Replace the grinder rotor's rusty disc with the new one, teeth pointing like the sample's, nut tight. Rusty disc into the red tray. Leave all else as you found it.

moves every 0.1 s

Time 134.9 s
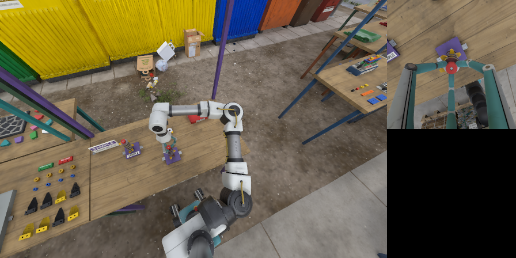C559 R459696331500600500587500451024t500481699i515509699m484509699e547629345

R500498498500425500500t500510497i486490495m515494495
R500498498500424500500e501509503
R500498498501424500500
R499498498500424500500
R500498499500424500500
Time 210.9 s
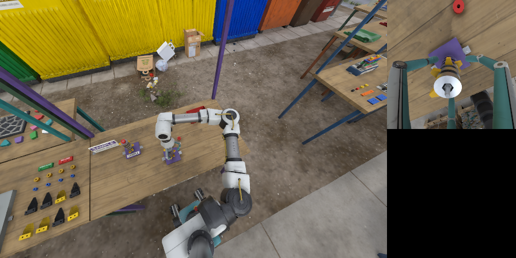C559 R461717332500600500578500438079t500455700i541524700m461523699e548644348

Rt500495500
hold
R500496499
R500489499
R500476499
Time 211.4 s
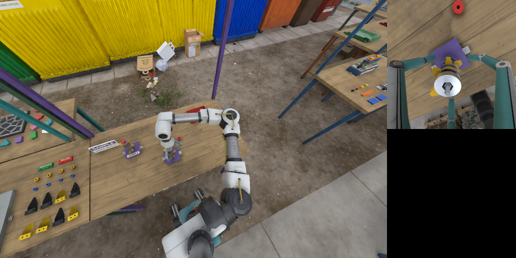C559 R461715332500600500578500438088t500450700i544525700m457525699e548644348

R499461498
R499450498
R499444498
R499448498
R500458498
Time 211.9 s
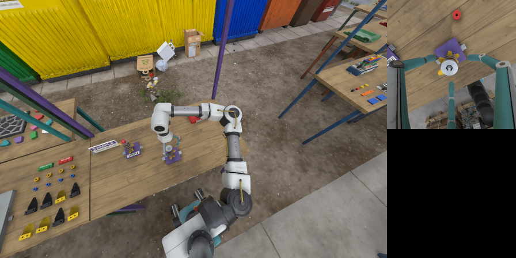C559 R461696332500600500578500438088t500450700i544525700m457525699e548636347

R500473498
R500485499
hold
hold
hold
hold
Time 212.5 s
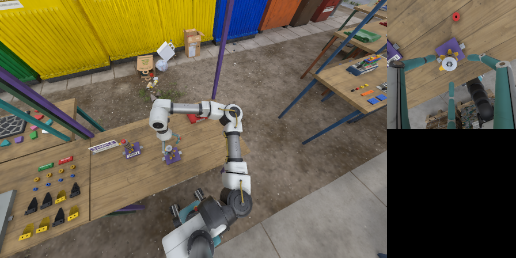C559 R461691332500600500579500438088t500450700i544525700m457525699e547633347

R501497505500499500500t500506500i495497500m505497500
R504495514500496500500t500511500i490494500m510494500
R508489530500485500500t500512500i490494500m510494500
R512485543501472500500t500512500i489494500m510494500
R514490550501462500500t500504499i495497499m504497499e516505500
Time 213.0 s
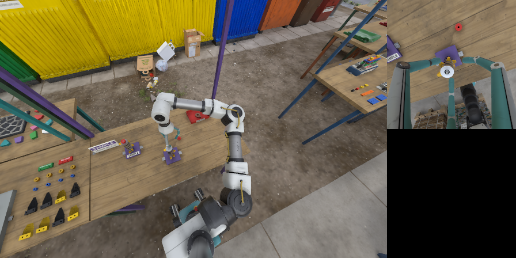C559 R464688342500600500589500454057t500466700i530518700m470517699e550633347

R515502552501455500500t500512497i484491496m516491496e515510501
R514524549501449500500t500503500i497498500m503499500e516517502
R513544545501442500500t500508499i491495499m509495499
R511563538501436500500t500497502i505503502m495503502
R509573530501433500500t500497501
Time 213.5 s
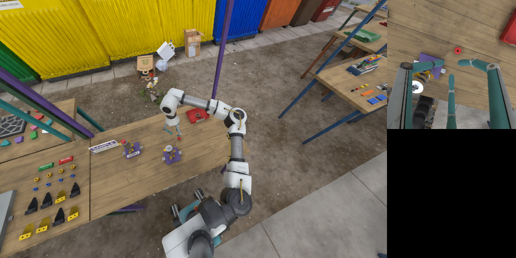C559 R469702361500600500596500529042t500472699i523514699m477514699e556641347

R507574522501438500500
R505568516501447500500
R504553510501464500500
R502537506501479500500
R501520502
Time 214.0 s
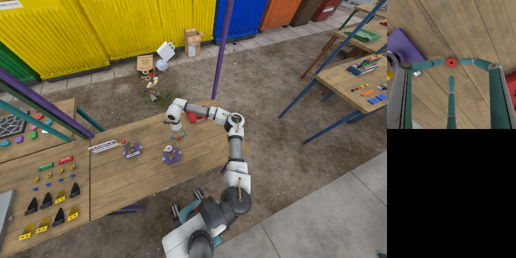C559 R471726367500600500564500577049t500469699i527515700m473515699e558653348

hold
R500502499500499500500
hold
hold
hold
R499506498500499500500t500505500i496497500m504498500
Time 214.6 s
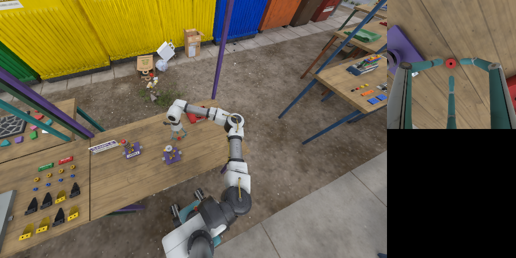C559 R471727367500600500563500578049t500469699i527515700m473515699e558654348

R498513497500498500500
R499519497t500505500i496498500m504498500
R499520498500498500500t500505500i495498500m504498500
R499514498t500505500i495498500m504497500
Rt500505500i496497500m504497500
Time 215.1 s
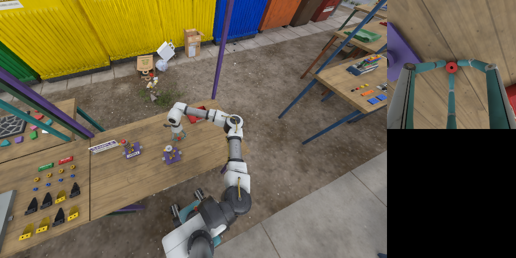C559 R470734367500600500561500579032t500478699i519511699m480512699e557657348

Rt500505500i496497500m504498500
Rt500505500i496497500m504498500
Rt500499500i499500500m500500501
Rt500504499i493496498m506496498
Rt500510496i487492495m513492495
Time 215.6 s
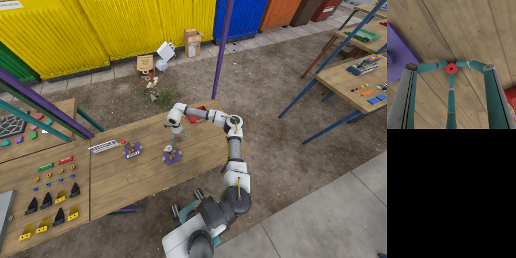C559 R470735367500600500560500580025t500482700i516509700m483510700e557658348

Rt500515495i483490493m518490493
R500499499t500511496i486492494m515492494
R500498499t500508498i489494496m512493496
R500493499
R500485499500499500500
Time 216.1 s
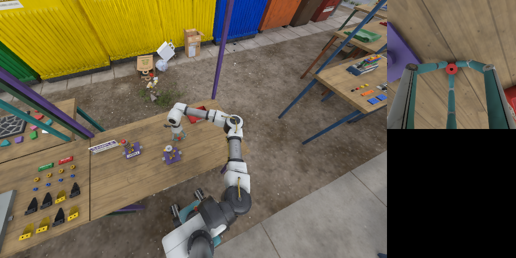C559 R470733367500600500560500580024t500483699i516509699m483510699e558657348

R499470498500492500500
R499456496500482500500e501480500
R498443493501465500500e498475500
R497436489500450500500e498472499
R495433483500439500500
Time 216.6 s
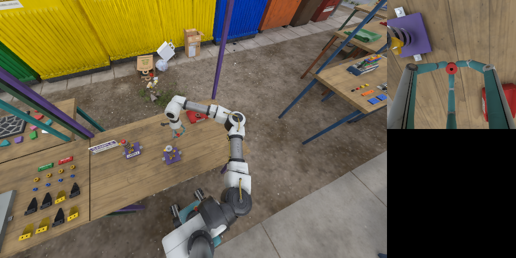C559 R470714365500600500524500597024t500483699i516509699m483510699e557650348

R492434476500434500500t500509497i488494496m513492495
R489438467500431500500t500511496i486493495m515491494
R487445458500431499500t500512496i485492494m517490493
R484457448500431499500t500512496i484491494m518489493
R482469442500433499500e479488500
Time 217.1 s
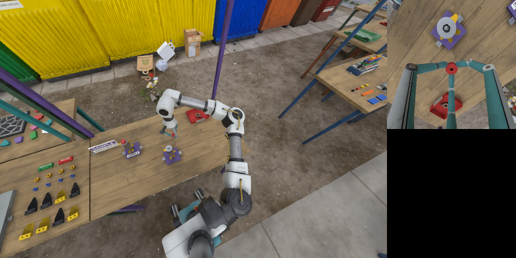C559 R465692350500600500434500575023t500483698i515509699m483510699e553640347

R482482441500441500500e481493500
R483492445500452500500e482495500
R487499457500468500500t500510497i487492495m515491494e484499500
R491502468499482500500t500507498i489494496m512493495
R494502482m512492495
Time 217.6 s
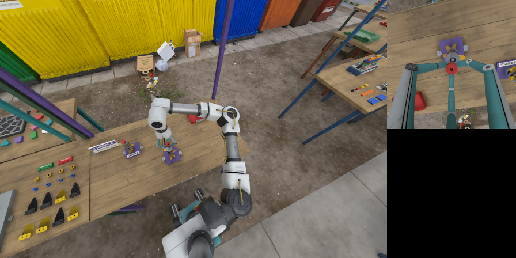C559 R460690332500600500405500531023t500483699i515509699m483510699e545638348

Rt500508498
R499500496
hold
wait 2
R500502498500499500500
R500505498501497500500
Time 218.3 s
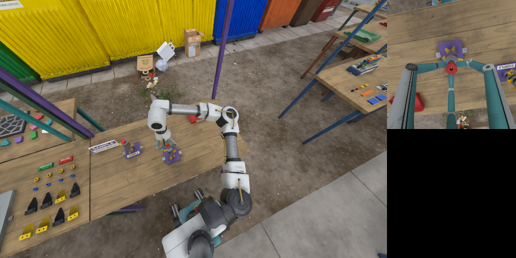C559 R460691331500600499404500529024t500483699i515509699m483509699e544639348

R500508498
R500510498
R500510498500499500500
R500509498
hold
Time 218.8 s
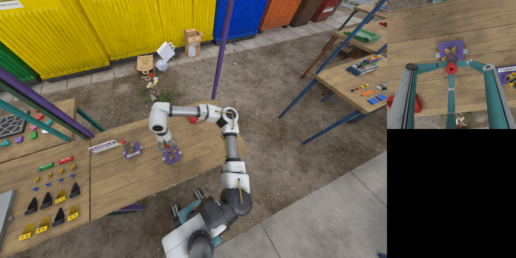C559 R460695331500600500404500527024t500483699i515509699m483509699e545641348

R499503498
hold
hold
R499500499500517500500i490494497m513493496
R499500499500536500500t500510497i488493496m515492495
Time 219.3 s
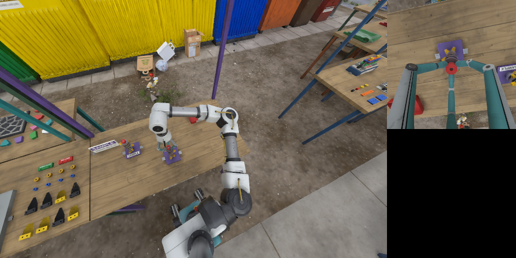C559 R459696331500600500406500535023t500483699i516508699m483510699e545641348

R499500499500554500500t499511497i486492495m516491494
R499500499500565500500t499513496i484492494m517489493e503494499
R499500499500572500500
R499499499500574500500i483493494m517489494
R499499499500575500500e502491498
